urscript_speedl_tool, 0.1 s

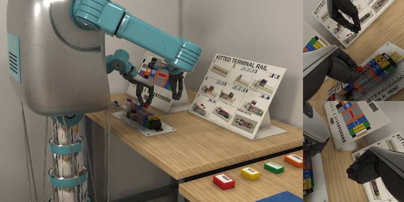R 98 455 1671, 0 100 0, 34 0 94, 0, tips 12 41 123, 22 48 125, 4 50 126. L -30 494 1694, 0 100 0, -86 0 -50, 4, tips 15 -38 124, 20 -57 125, 4 -57 125. Base. Camera 1402, 0 27 96, 100 0 0

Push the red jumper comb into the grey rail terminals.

speedl(in_tool([0.000, 0.000, 0.000, 0.00, 0.00, 0.00]), a=5) # right
rq_move(255) # right
set_thumb([0.000, 0.000, 0.000]) # right
set_index([0.000, 0.000, 0.000]) # right
set_middle([0.000, 0.000, 0.000]) # right
speedl(in_tool([-0.004, 0.003, 0.000, 0.01, 0.06, 0.04]), a=5) # left
rq_move(255) # left
set_thumb([0.000, 0.000, 0.000]) # left
set_index([0.000, 0.000, 0.000]) # left
set_middle([0.000, 0.000, 0.000]) # left
set_base([0.000, 0.000, 0.00])
